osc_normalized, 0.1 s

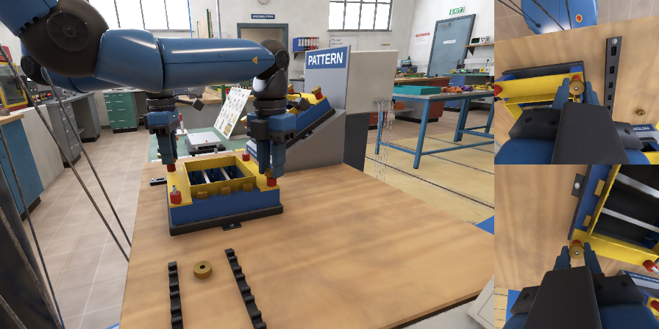R 509 10 104, 0 0 -100, -64 77 0, 28. L 267 150 105, 0 -1 -100, 11 99 -1, 28. Base. Camera 410 -526 313, 8 94 -34, 99 -10 -4

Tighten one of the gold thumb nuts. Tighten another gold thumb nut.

[0.000, 0.000, 0.000, 0.000, 0.001, 0.172, 0.08, 0.000, 0.000, 0.000, 0.000, 0.000, 0.165, 0.08, 0.000, 0.000, 0.000]
